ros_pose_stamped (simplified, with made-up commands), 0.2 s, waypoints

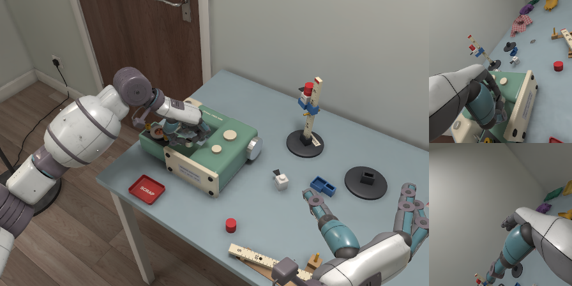R 710 -155 451, 87 47 -15, 49 -86 13, 119, tips 21 -14 152, 30 130 154, 6 130 155. L 888 342 127, 5 -2 -100, -73 68 -5, 6, tips 24 -40 133, 26 -76 135, 9 -56 78. Base. Camera 314 -179 931, 55 41 -72, 58 -82 -2
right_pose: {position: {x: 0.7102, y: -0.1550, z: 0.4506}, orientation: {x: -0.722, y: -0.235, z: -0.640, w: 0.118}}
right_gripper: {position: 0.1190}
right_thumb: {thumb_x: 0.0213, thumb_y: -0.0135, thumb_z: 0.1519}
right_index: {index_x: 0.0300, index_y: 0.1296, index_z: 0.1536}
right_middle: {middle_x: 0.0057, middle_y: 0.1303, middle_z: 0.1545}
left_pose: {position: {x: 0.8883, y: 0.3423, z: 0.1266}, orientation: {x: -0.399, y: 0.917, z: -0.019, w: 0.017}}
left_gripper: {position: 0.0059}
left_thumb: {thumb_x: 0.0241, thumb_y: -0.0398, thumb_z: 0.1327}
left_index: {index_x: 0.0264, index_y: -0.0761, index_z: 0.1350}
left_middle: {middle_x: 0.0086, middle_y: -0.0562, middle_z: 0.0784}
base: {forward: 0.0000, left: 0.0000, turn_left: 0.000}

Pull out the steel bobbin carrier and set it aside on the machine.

right_pose: {position: {x: 0.7102, y: -0.1550, z: 0.4503}, orientation: {x: -0.722, y: -0.235, z: -0.640, w: 0.118}}
left_pose: {position: {x: 0.8817, y: 0.2921, z: 0.1236}, orientation: {x: -0.407, y: 0.913, z: -0.022, w: 0.021}}
left_gripper: {position: 0.0000}
left_thumb: {thumb_x: 0.0271, thumb_y: -0.0568, thumb_z: 0.1247}
left_index: {index_x: 0.0294, index_y: -0.0600, index_z: 0.1270}
left_middle: {middle_x: 0.0087, middle_y: -0.0562, middle_z: 0.0778}
